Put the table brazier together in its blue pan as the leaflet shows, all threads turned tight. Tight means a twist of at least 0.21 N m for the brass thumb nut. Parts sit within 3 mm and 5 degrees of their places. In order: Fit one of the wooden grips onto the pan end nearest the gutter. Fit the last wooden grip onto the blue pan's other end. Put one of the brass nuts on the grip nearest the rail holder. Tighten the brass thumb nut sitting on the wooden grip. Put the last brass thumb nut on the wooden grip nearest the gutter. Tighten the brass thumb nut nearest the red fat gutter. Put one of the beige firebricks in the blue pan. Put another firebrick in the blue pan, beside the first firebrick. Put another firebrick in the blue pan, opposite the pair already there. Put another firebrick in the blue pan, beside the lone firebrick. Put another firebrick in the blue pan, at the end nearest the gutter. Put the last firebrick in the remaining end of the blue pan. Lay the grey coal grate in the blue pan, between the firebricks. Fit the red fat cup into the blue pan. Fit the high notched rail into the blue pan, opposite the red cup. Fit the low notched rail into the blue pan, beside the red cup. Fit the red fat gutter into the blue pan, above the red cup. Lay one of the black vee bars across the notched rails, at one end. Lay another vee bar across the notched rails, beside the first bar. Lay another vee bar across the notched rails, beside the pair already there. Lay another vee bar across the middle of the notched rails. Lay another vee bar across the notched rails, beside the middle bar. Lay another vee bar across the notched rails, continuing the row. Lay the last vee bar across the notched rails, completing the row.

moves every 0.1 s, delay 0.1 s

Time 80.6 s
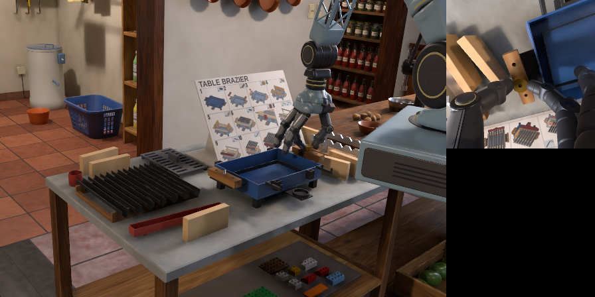C519 R576623622500600499405500468020t500477675i530595676m500520677r470594676e595449579

R501499499500557499500
R501499499501557499500t500518493m500470486e471502487
R500500499501557499500t500517493m500471487
R501500499501556499500
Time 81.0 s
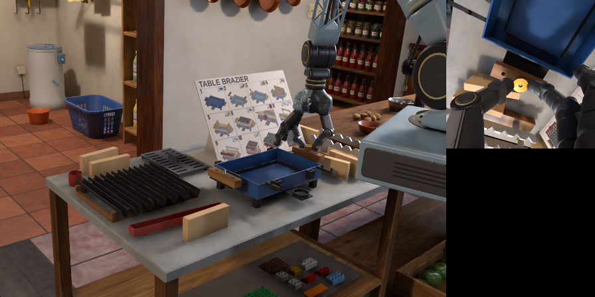C519 R576623623501600499417501555020t500477675i530594676m500520678r470594676e585450575

R501499499500556500500
R501499499500557500500t500516494m500472488
R501500499501557499500
R500500499501557499500
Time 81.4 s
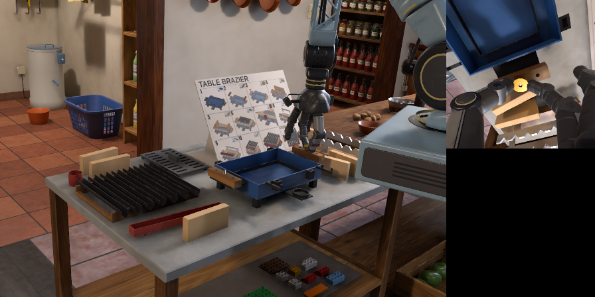C519 R576623623500600499482501598020t500477675i530594676m500520678r470594676e575451571

R500499499501556499500e468510484
R501499499500555500500
R500499499501554500500m500473488
R500500499501553499500t500515494
